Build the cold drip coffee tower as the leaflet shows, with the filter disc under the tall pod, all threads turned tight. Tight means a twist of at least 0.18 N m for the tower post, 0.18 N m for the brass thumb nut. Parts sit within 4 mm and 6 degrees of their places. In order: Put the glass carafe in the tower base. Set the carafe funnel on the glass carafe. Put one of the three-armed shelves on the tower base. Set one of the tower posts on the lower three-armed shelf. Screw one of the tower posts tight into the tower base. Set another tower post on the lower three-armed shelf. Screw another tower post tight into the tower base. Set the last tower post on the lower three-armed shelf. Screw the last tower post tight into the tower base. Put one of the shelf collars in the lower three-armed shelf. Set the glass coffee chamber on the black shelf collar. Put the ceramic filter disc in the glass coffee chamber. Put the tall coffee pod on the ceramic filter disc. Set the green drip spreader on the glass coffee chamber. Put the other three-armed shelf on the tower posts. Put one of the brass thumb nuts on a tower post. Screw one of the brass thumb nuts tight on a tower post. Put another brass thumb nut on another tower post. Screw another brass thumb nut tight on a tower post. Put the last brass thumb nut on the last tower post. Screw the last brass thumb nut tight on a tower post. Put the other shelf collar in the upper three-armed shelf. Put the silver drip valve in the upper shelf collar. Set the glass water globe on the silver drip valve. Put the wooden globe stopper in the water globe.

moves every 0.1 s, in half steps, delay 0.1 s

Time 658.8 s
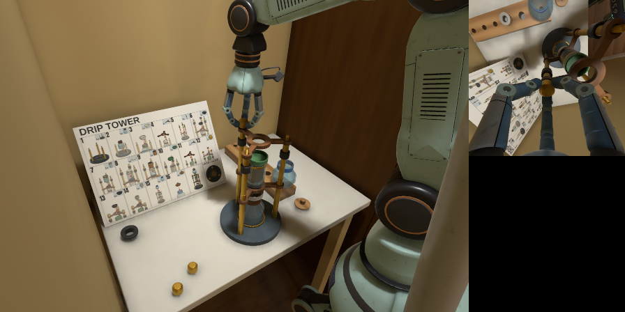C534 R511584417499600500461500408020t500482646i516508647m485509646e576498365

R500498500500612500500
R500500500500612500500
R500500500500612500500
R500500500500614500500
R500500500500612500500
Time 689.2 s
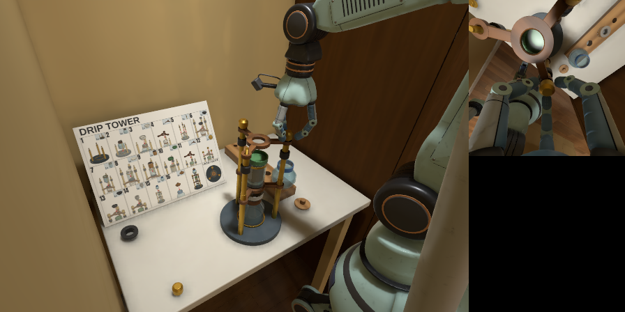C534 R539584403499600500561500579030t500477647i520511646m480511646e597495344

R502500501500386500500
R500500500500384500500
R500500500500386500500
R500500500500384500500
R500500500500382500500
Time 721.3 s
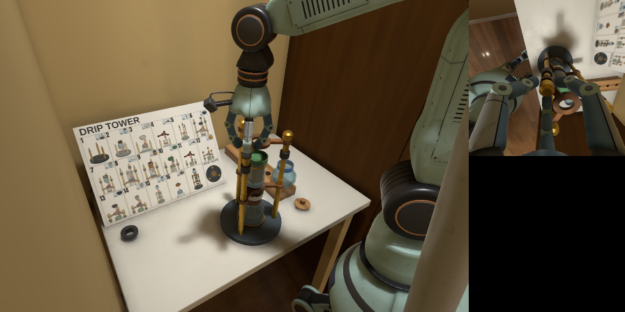C534 R513584386500600500498500600030t500477646i520511647m480512647e590495357

R500500500500384500500
R500500500500384500500
R500500500500384500500t500499500
R500500500500384500500
R500500500500386500500
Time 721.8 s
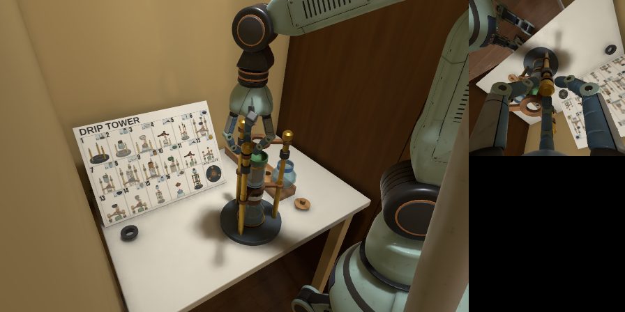C534 R513584386499600500406499534031t500476646i520511647m480512647e590495357

R500500500500384500500
R500500500500384500500
R500500500501384498500
R500500500501386498500
R500500500500386500500
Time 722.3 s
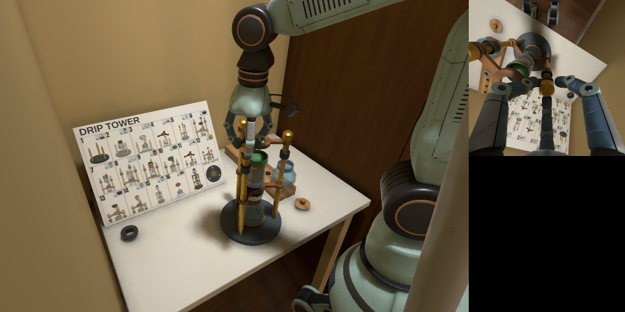C534 R513584386499600500420500440031t500476646i520511647m480512647e590495357

R500500500500386500500
R500500500500384500500
R500500500500386500500
R500500500500384500500
R500500500500384500500
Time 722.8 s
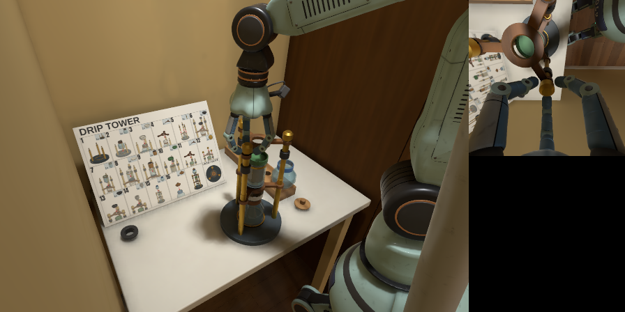C534 R513584386499600500517500401031t500476646i520511647m480512647e590495357

R500500500500386500500
R500500500500392500500
R500500500500434500500
R500500500500478500500
hold
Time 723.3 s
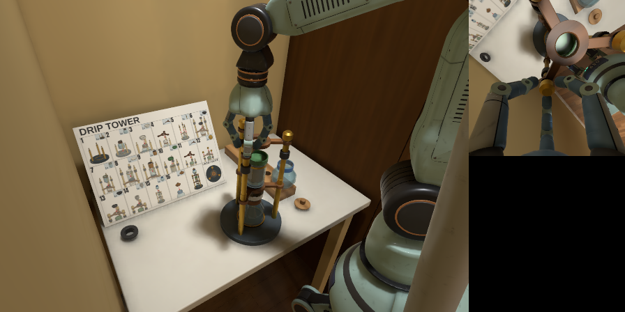C534 R513584386500600500585500447031t500476646i520511647m480512647e590495357

hold
R500500500500506500500t500505500i495498500m504498500
R500500500500510500500
R500500500500514500500i495497500m504497500
R500500500500520500500t500505500m504497500
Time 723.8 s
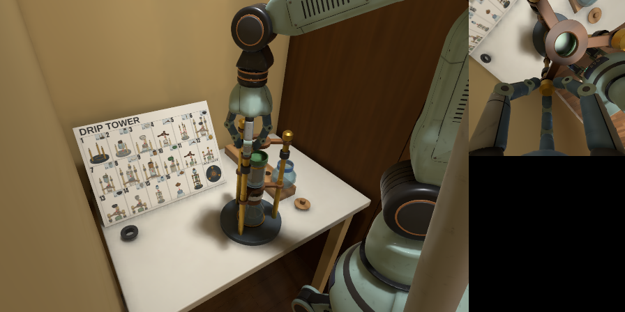C534 R513584386500600500582500443024t500480646i517510647m483510647e590495357

R500500500500532500500t500501500i498499499m501499500
R500500500500548500500t500505498i492496496m506496497
R500500500500574500500t500508496i486493493m511493494
R500500500500600500500t500509495m511493493
R500500500500610500500t500510495i485493492m512492493
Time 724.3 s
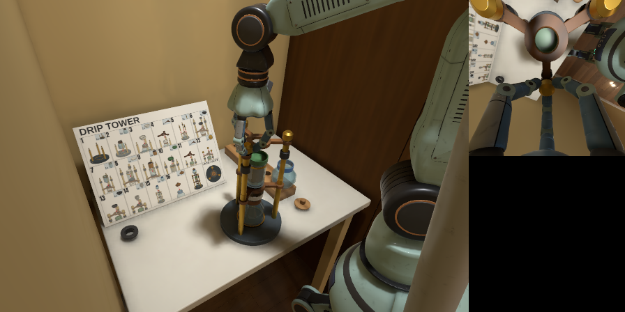C534 R513584386499600500545500411021t500482646i516509647m485509646e590495357

R500500500500614500500t500511495i484492492m514491492
R500498500500614500500t500512495i483492491m515491492
R500498500500614500500
R500500500500612500500
R500500500500612500500
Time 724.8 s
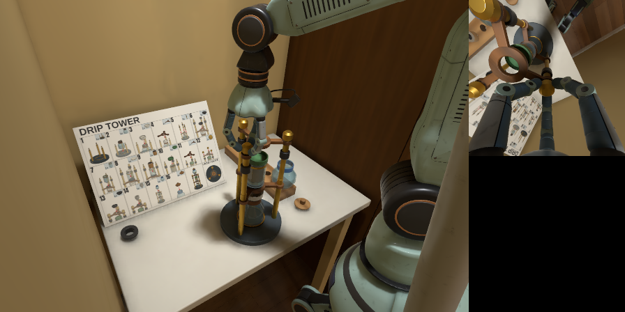C534 R513584386499600500443499418020t500482646i516509646m485509646e590495357

R500498500500612500500
R500498500500612500500
R500500500500612500500
R500500500500614500500
R500498500500614500500
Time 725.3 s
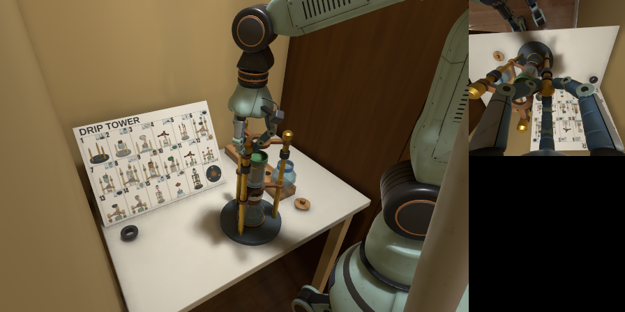C534 R513584386499600500401499511020t500482646i516509646m485509646e590495357

R500498500500612500500
R500500500499612502500
R500500500499614502500
R500498500500612500500
R500498500500612500500
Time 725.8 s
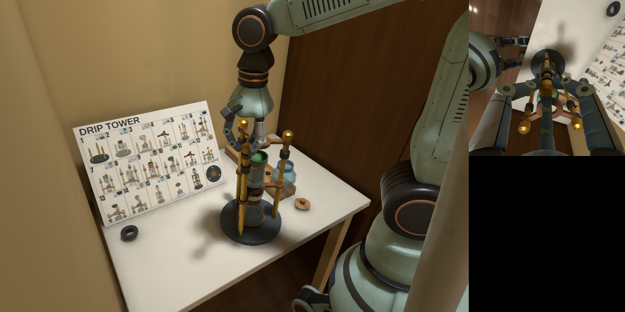C534 R513584386499600500463500593020t500482646i516509646m485509646e590495357

R500500500500614500500
R500500500500614500500
R500498500500614500500
R500498500500614500500
R500500500500612500500
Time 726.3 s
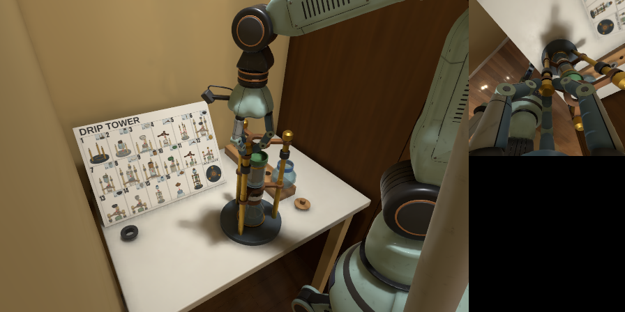C534 R513584386499600500565501576020t500482646i516509646m485509646e590495357

R500500500500612500500
R500498500500612500500
R500500500500604500500
R500500500500566500500
hold
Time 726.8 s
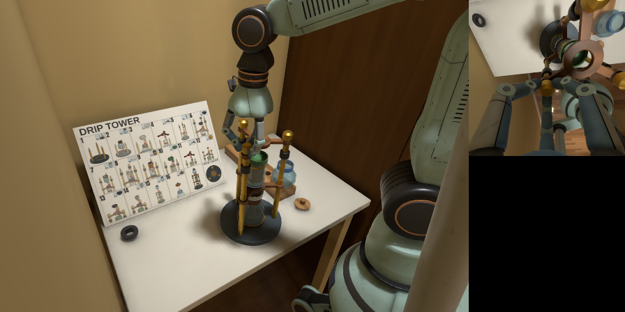C534 R513585386499600500599501487020t500482646i516509646m485509646e590495357

Rt500510495i486493493m513492493
Rt500508496i488495494m510493494
Rt500506497i491496496m508495496
R500498500500496500500t500502499i497499499m503498499
R500498500500490500500t500499500i501500500m499501500
R499500502500478500500t500497500i503501500m498502500
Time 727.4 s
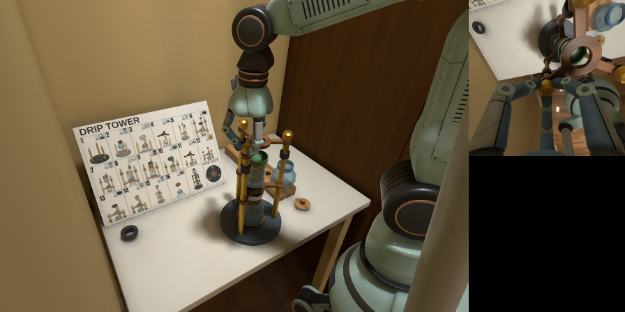C534 R513584386499600500599501485022t500481646i516510647m484509647e590495357

R499500502500462500500t500496500i503502500m497502500
R499500502500430500500t500497500
R500500500500404500500t500499500
R500500500500392500500
R500500500500388500500t500499500i501500500
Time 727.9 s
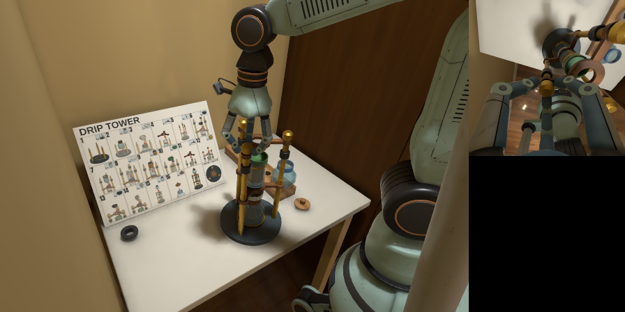C534 R512584386500600500589501545029t500477646i519512647m481511647e590495357

R500500500500388500500m499501500
R500500500500390500500
R500500500500392500500
R500500500500390500500
R500500500500388500500
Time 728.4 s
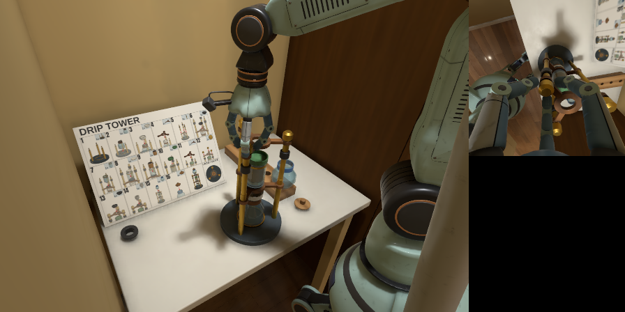C534 R512584386500600500505500600031t500476646i520511647m480512647e590495357

R500500500500388500500
R500500500500390500500
R500500500500388500500
R500500500500390500500
R500500500500390500500
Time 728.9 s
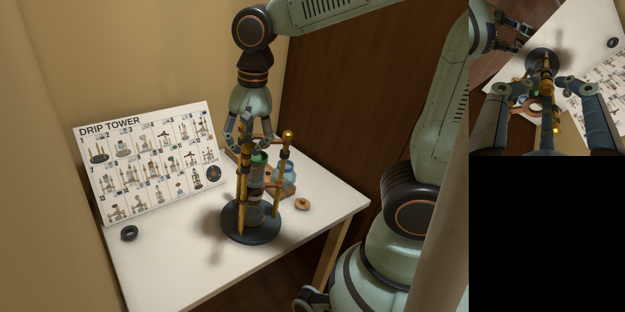C534 R512584386499600500410499544031t500476646i520511647m480512647e590495357

R500500500500390500500
R500500500500388500500
R500500500500388500500
R500500500501390498500
R500500500501390498500
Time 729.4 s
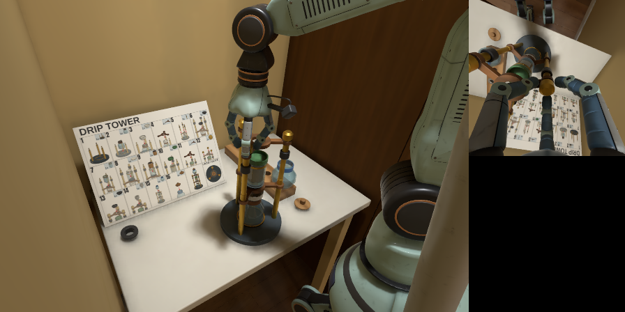C534 R512584386499600500412499453031t500476646i520511647m480512647e590495357

R500500500500396500500
R500500500500434500500
hold
hold
R500500500500500500500
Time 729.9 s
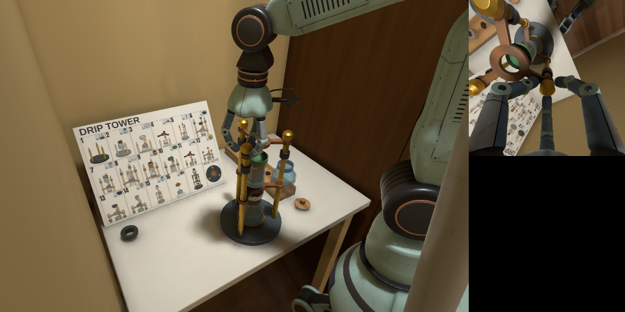C534 R512584386499600500454500411031t500476646i520511647m480512647e590495357

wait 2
R500500500500506500500t500504501i495497500m504497500
R500500500500510500500
R500500500500514500500t500505500i495497500m505497500
R500500500500520500500t500506499i499500499m505497499
R500500500500532500500t500502500m502499500
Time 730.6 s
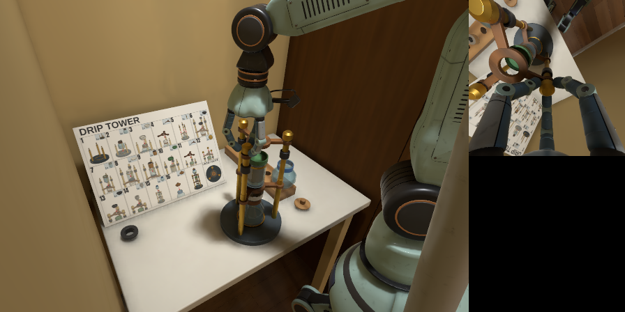C534 R513584386499600500447500415023t500480647i517510648m483510647e590495357

R500500500500546500500t500508497i487493494m510494495
R500500500500574500500t500514493i479488489m517489490
R500500500500600500500t500516492i478488488m518488488
R500500500500610500500t500516492i478488487m519488488
R500500500500612500500t500518490i476487485m521487486
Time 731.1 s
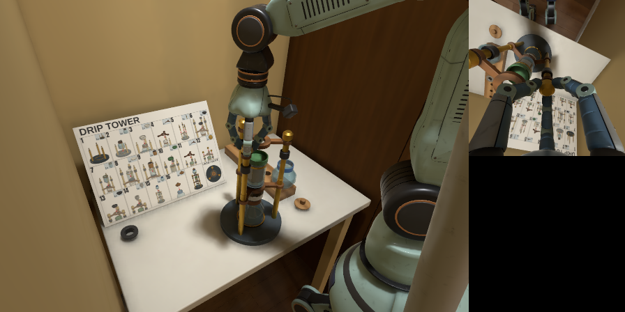C534 R513585386500600500403500477019t500482647i516508647m485509646e590495357

R500500500500614500500t500520489i473486483m523486484
R499500502500612500500t500521488i472486482m524485483
R499500502500612500500
R499500502500608500500
R499500502500578500500
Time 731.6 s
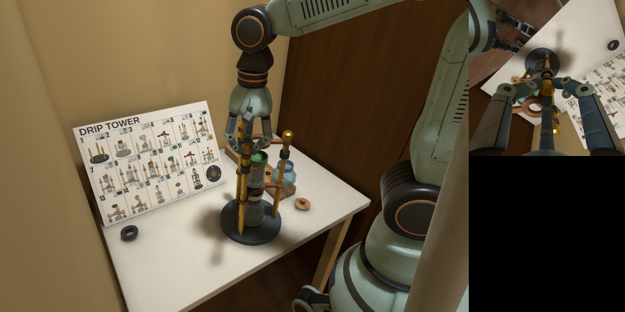C534 R513585386500600500425500566019t500483646i516508646m486509646e590495357

R499500502502554501500
R499502502502540501500
R499502502500536500500
R497500500500536500500
R497500500500534500500i471488482m522483483
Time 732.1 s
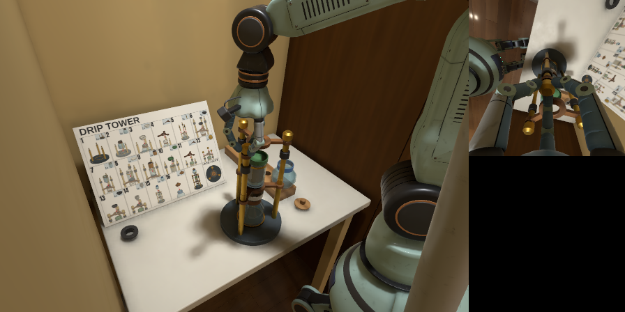C534 R513585386500600500464500593019t500483646i517507646m487510646e590495357

R499502502500526500500
R497502500500518500500
R497500500500514500500i470490482m521482484
R497500500500514500500
R497500500500512500500
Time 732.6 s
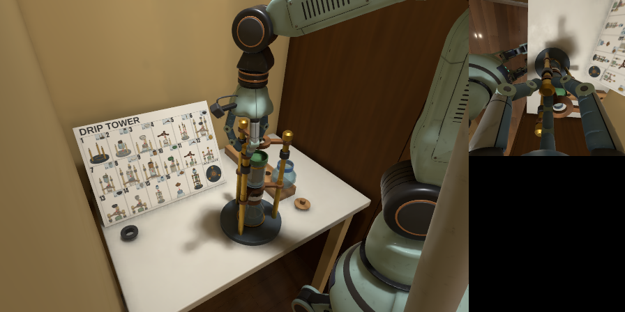C534 R513585386500600500484500599019t500483646i517507646m487510645e590495357

R500500500500500500500i470491482m520480484
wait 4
Rt501520489m520482484
Rt500510495i485495493m510491494
Rt500499500i500500501m500500501
Rt500498500i502501500m498501500
R497498500t500496500i503502500m496502500
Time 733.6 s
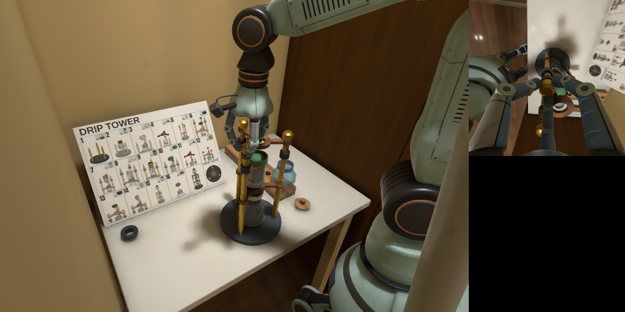C534 R513585386500600500485500599022t500481647i519507647m486511646e590495357

R487482505t500489500i509507499m489505500
R470470511500502500500t500476499i518513499m477510499
R440492516501512498500t500481500i515511500m482508500
R412524520501524498500t500490500
R401552515500536500500i503503500
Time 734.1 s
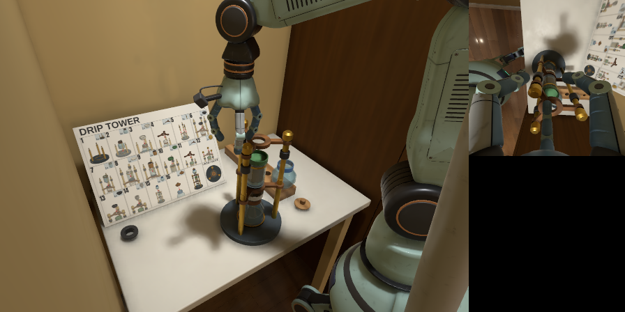C534 R503582389500600500491500600063t500459646i534519647m466520646e584496359

R405570506500548500500
R411576498500554503500
R410578495500558503500
R411578493500558503500
R411580493500558503500
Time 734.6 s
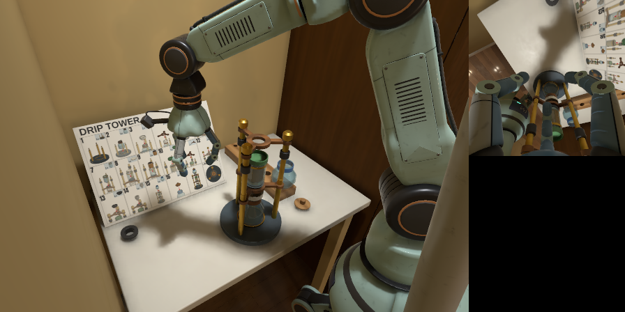C534 R477601390501600499539500592066t500459647i536520647m464521646e556504368

R411582493500558503500
R414582493500556503500
R414582493500556503500
R414584493502558501500
R417586492503556502500
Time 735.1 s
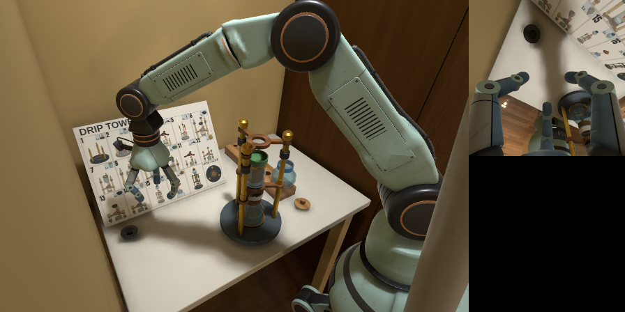C534 R453624388501600499581500559066t500459647i536520647m464521646e531521372

R420588492502552504500
R427590492500544503500
R439588493500534503500
R460574494500520503500
R485548497500508503500
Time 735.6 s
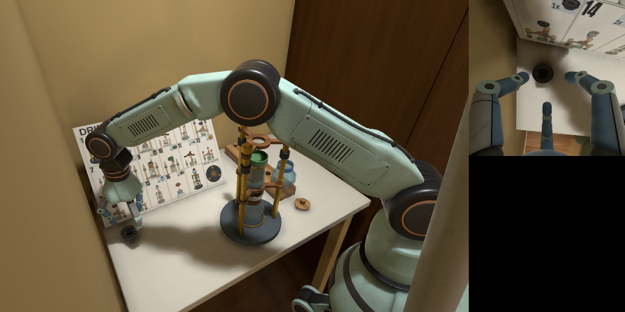C534 R434648386501600500598499522066t500459647i536520647m464521646e512547372

R498524499
hold
hold
hold
hold
R498516499t500505500i496498500m504498500
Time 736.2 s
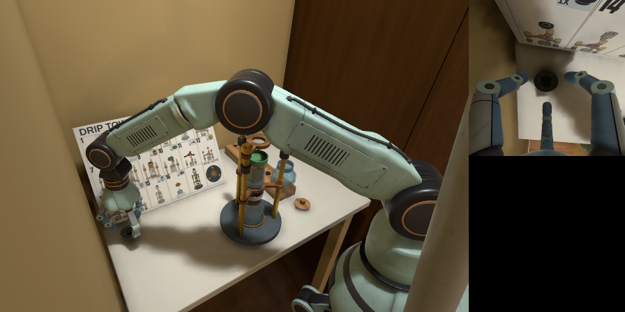C534 R433652385500600500598501520066t500459647i536520647m464521646e510551372

R500528497
R500528497t500505500i496498500m504498500
R498518499t500505500i496497500m503497500
R500510500t500505500i496497500m503497500
Rt500505500i496497500m503498500
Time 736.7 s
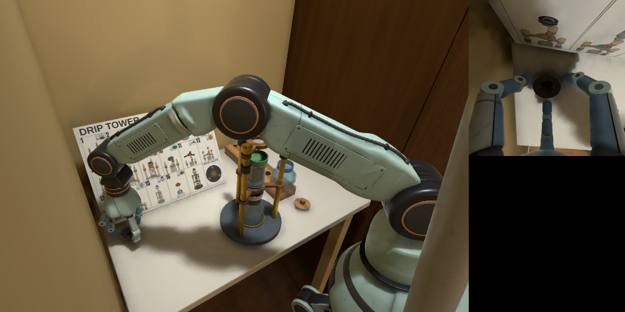C534 R433657385500600500598500520056t500465647i531518647m468519646e509554372

Rt500505500i495498500m504498500
Rt500505500i495498500
Rt500505500i495498500m504498500
Rt500502499i498499499m501499500
Rt500505498i493496497m506496498
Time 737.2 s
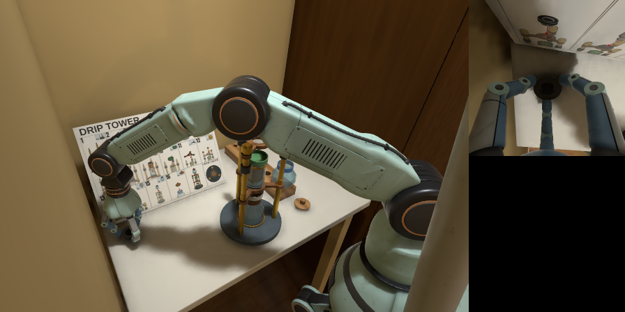C534 R433658385499600500598501520045t500472647i526516647m472516647e509554372

Rt500508496i489493495m511493496
Rt500510496i488492495m513493495
hold
R500494500t500509497
R504470501
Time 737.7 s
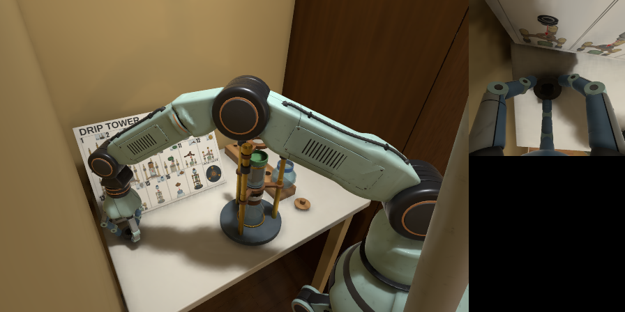C534 R433658385500600500598501520042t500473646i525514646m473516646e509554372

R515442503
R535420510500498500500
R556408515
R568406519500498500500
R574408521500496497500
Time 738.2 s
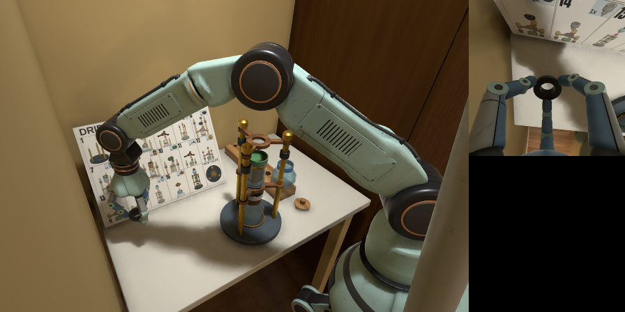C534 R442639387499600500598501521042t500473646i525514646m473516646e517539373

R578408521500496497500
R579412520500496497500
R579412520500496497500
R581412521501496498500i488494496m511492496
R581414521501496498500
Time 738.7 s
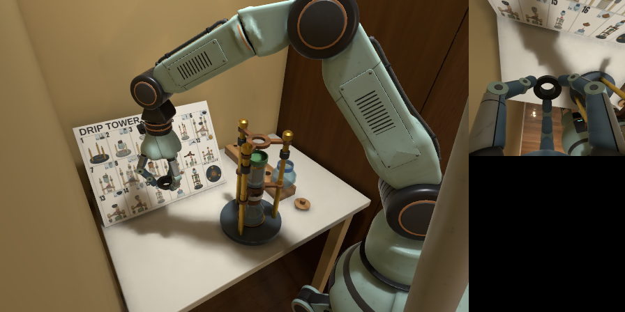C534 R463614393499600500597501525042t500473646i525514646m473516646e538517372

R583416522500496497500
R583418522
R585416522498498499500
R589420520
R593428515
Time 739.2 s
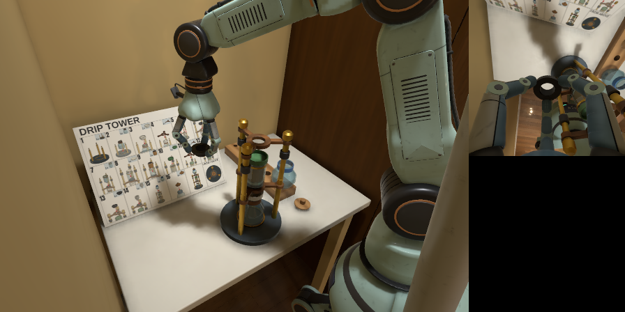C534 R486591399498600500596502528042t500472646i525515646m473515646e561502368

R601438513500502497500
R605450511500504497500
R605470509500506497500
R593490508501508498500
R561512507
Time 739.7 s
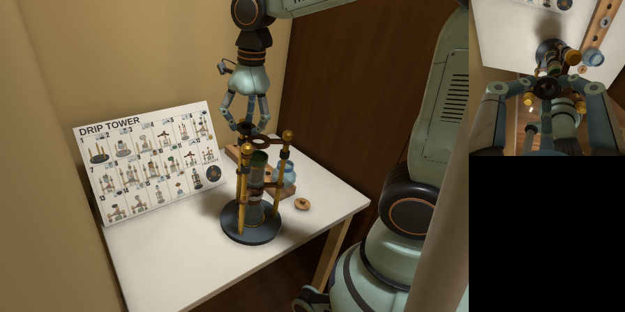C534 R514579402498600500597502524042t500472646i525515646m473515646e585496358

R529524504500504497500
R509518501
hold
R500500500501500498500
R500500500
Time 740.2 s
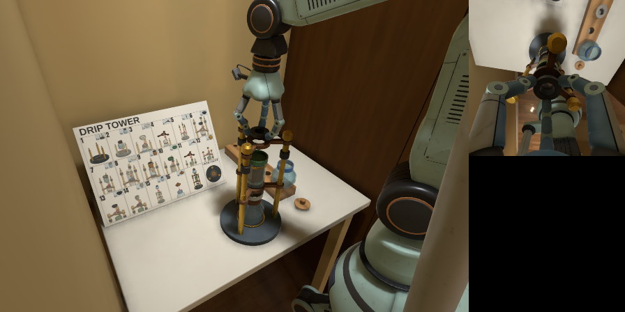C534 R520582402499600500598501522042t500472646i525515646m473515646e589495355

hold
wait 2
R500504500
R500508500
R500510500
R500510500
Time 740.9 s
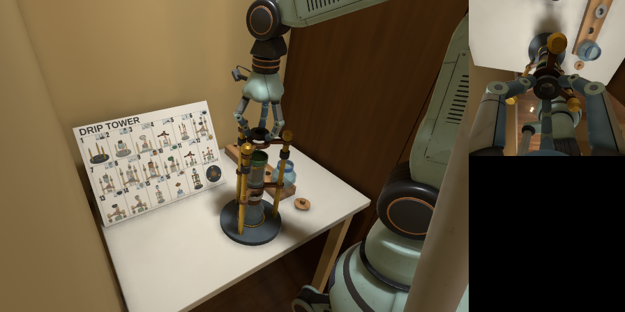C534 R520583402500600500598500522042t500472646i525515646m473515646e589495355

R500510500
R500510500
R500510500
R500508500
hold
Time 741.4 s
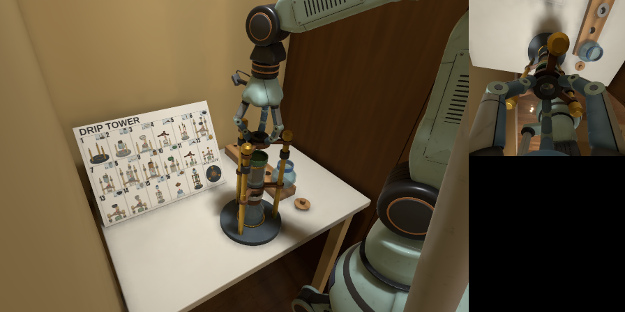C534 R520586402500600500598500522042t500472646i525515646m473515646e588495355

R500500500
hold
Ri489493496m513494496
hold
hold
hold
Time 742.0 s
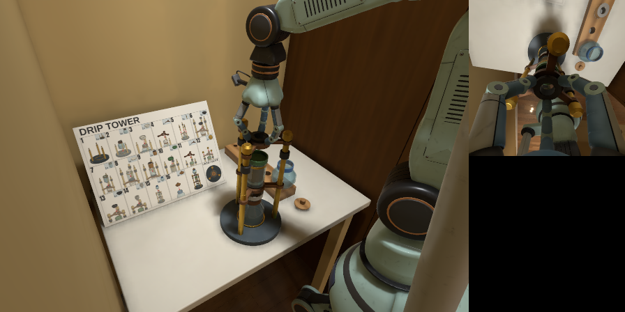C534 R520586402500600500598500522042t500472646i525514646m473516646e588495355

Rt500505499i494496498m507496498
Rt500501500i499500500m501500500
Rt500498500i502501500m498501500
R500496503t500496500i503502500m496502500
R505478511499498502500t500493500i505503500m495503500
R514460525t500493500i505503500m495503500
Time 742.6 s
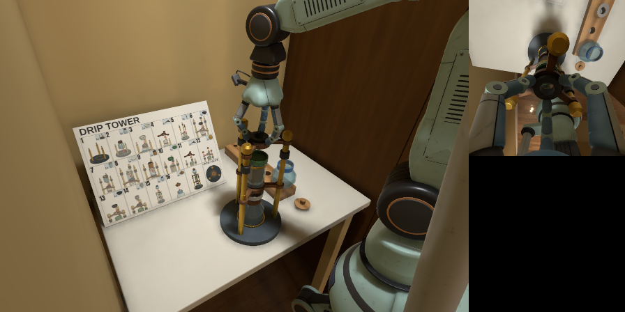C534 R520585403500600500598500522047t500470646i527515646m471517646e588495355

R531466557499498502500m498501500
R542486586499496502500
R539518600500496500500
R534548600502496501500
R521568594
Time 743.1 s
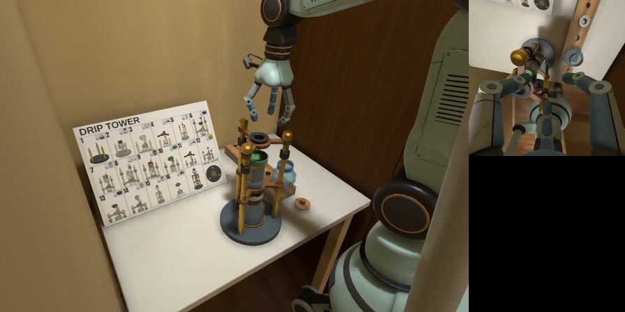C534 R528581420498600499597503525058t500463646i532518646m467519646e584496357

R512582587503502500500
R502588580502504497500
R499592578
R497596576503502500500
R495598575503504500500
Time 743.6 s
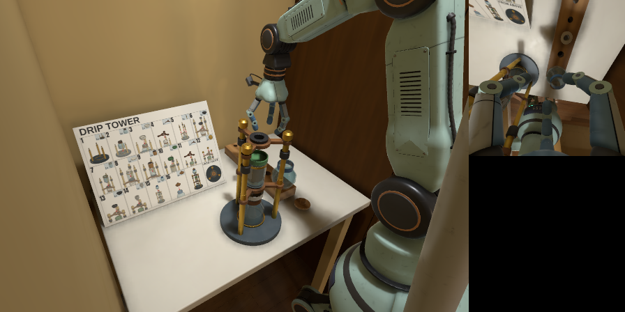C534 R531602444498600499597502524059t500463646i532518646m467519646e571502377

R494602570
R493604564503502500500
R495602555503502500500
R496600544503502500500
R498578523
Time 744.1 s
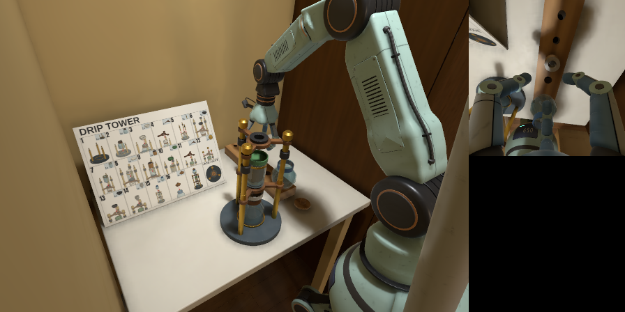C534 R530629462499600499598501521059t500463646i532518646m467519646e561516400

R500552507
R500526500
R498508499
hold
hold
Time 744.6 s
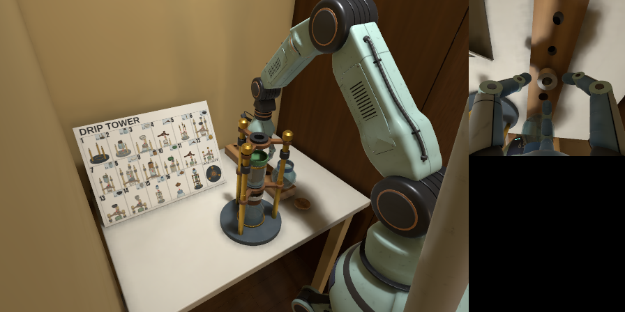C534 R530642465499600500598501521059t500463646i532518646m467519646e558522406

hold
R502520501t500505500i496498500m504498500
R503538500
R503536500t500505500
R500524500t500505500i496498500m503498500
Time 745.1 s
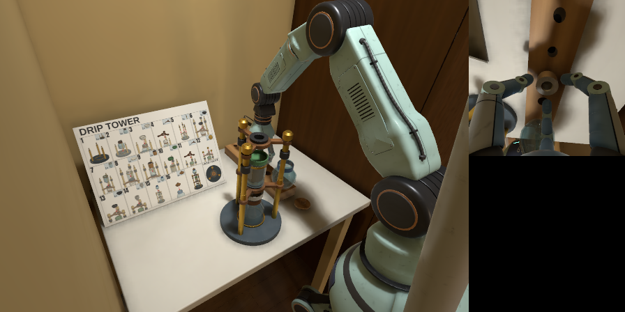C534 R530647465499600500598501521051t500467646i529517646m470517646e557524408

R500514500t500505500i496498500m503498500
Rt500505500m503498500
Rt500505500i496498500m503498500
Rt500504500i497498500m503498500
Rt500499500i497498500m503498500
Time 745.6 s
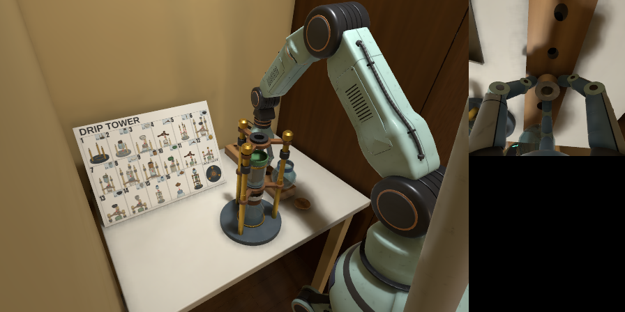C534 R530649465499600500598501521040t500474647i524514646m475515646e556526410

Ri501500500m503498500
Ri501500500m503498500
Rt500501500i499499500m500500501
Rt500506498i493496498m505497498
Rt500508497i490494496m508495496
R500494500t500507498i491495497m507496497
R500470500t500507498i490494497m508496497
R500442497t500508497i489494495m510495496
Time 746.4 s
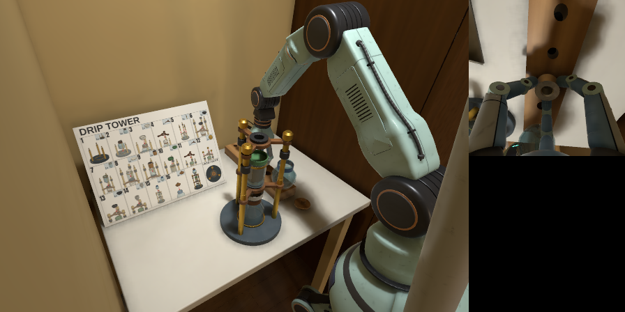C534 R530649466499600500598501521035t500475646i523513646m478512646e556525409

R498414489t500509497i489493495
R497394476500502500500t500510496i487492494m512494495
R495392459t500511495i486491493m513493494
R492396445498502499500t500512495i485490492m515492493
R491402437498502499500i485490493
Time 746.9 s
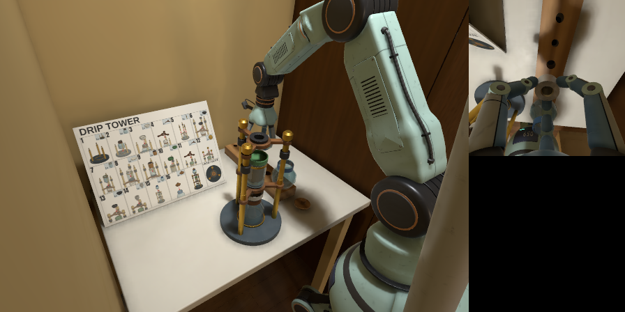C534 R529626460499600501598501520034t500475646i522513646m478512646e562513396

R491404434498502499500
R490404431498504499500
R490406429
R489408426498502499500
R490410424
